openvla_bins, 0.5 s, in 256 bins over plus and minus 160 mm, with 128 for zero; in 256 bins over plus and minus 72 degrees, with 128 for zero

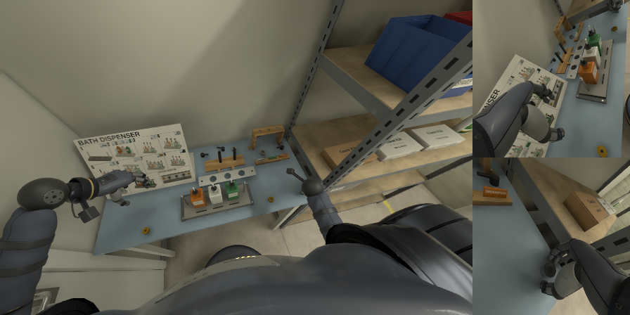R 341 155 776, 0 58 82, 73 -56 39, 44, tips 15 17 124, 23 76 125, 6 77 125, -10 40 66, -22 39 60. L -351 125 551, 0 57 82, -52 70 -49, 62, tips 15 -8 125, 24 -85 125, 6 -85 125, -10 -40 66, -21 -39 60. Base. Camera 739, 0 -58 -82

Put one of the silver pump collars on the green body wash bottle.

128 128 128 128 128 128 32 128 137 127 128 120 128 128 119 128 128 128 127 128 128 128 128 128 128 128 128 128 163 128 128 128 128 128 128 128 128 128 128 128 128 128 128 128 128 128 128
